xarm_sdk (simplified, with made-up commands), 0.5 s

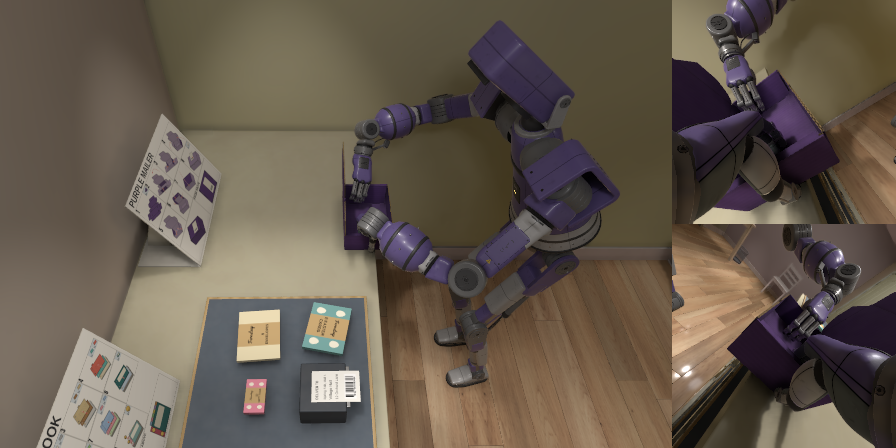R 468 -228 862, 25 10 -96, 8 99 13, 18, tips 16 40 123, 21 73 125, 4 72 124, -12 71 121. L 463 -26 856, 0 0 -100, 7 100 0, 57, tips 15 -11 124, 21 -86 125, 4 -80 124, -12 -83 122. Base. Camera 716 965 2048, -10 -67 -74, -99 13 1
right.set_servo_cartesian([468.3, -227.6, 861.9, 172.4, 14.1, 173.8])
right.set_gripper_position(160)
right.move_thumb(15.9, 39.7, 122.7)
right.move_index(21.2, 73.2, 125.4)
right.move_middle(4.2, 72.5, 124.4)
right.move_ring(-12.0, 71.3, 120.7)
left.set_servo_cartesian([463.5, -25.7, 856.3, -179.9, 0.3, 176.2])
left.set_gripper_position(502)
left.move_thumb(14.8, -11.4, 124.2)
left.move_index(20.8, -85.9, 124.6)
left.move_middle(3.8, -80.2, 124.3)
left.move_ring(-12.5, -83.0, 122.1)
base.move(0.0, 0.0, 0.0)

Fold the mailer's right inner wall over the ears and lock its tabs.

right.set_servo_cartesian([471.7, -222.1, 859.5, 186.3, 6.4, 173.6])
right.set_gripper_position(64)
right.move_thumb(14.6, 39.1, 122.6)
right.move_index(20.8, 72.0, 124.9)
right.move_middle(4.2, 72.5, 123.8)
right.move_ring(-11.9, 70.6, 121.0)
left.set_servo_cartesian([461.9, -20.9, 837.6, -183.0, 0.0, 176.2])
left.set_gripper_position(488)
left.move_thumb(15.0, -11.1, 124.3)
left.move_index(20.8, -83.2, 125.1)
left.move_middle(3.9, -80.4, 125.3)
left.move_ring(-12.5, -77.0, 122.1)
